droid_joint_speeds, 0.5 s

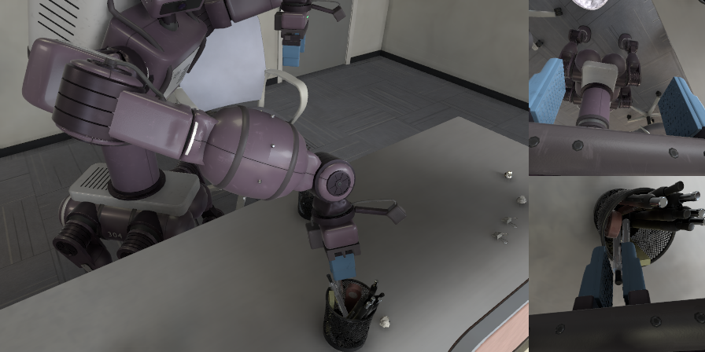R joints -44 127 56 91 -92 57 -164, 727 -492 136, 26 -22 -94, 25 -93 29, 13. L joints 135 49 -69 111 111 -97 95, 565 -19 344, 0 0 -100, 0 -100 0, 94. Torso joints 101. Camera 687 -953 662, -17 79 -59, 98 20 0

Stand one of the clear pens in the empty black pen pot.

[0.07, -0.04, 0.01, 0.05, 0.00, 0.08, 0.00, 1.00, 0.00, 0.00, 0.00, 0.00, 0.00, 0.00, 0.00, 0.00, 0.000]
